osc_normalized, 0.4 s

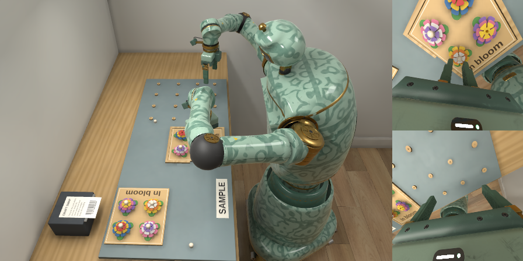R 405 -296 141, -1 -1 -100, -32 -95 1, 110. L 436 73 76, 1 -1 -100, -87 -50 0, 23. Base. Camera 407 907 924, 4 -73 -68, -100 -4 -2

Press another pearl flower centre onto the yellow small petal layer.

[0.000, 0.000, 0.000, 0.000, 0.000, 0.000, -0.99, 0.040, 0.553, 0.022, 0.002, 0.005, 0.000, 0.58, 0.000, 0.000, 0.000]
